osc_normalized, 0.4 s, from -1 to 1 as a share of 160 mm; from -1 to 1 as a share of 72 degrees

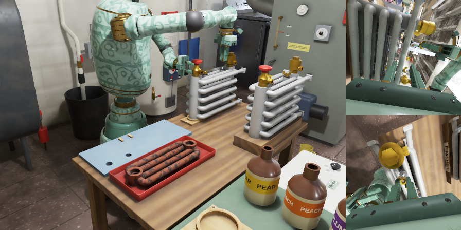R 547 -35 291, 0 0 -100, 69 -72 0, 16. L 407 13 214, 76 -65 0, 1 1 100, 34. Base. Camera 414 -1513 631, -8 91 -42, 100 9 2

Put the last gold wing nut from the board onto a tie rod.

[-0.004, -0.008, -0.122, 0.000, 0.000, 0.000, 0.99, 0.000, 0.000, 0.000, 0.000, 0.000, 0.000, 0.39, 0.000, 0.000, 0.000]
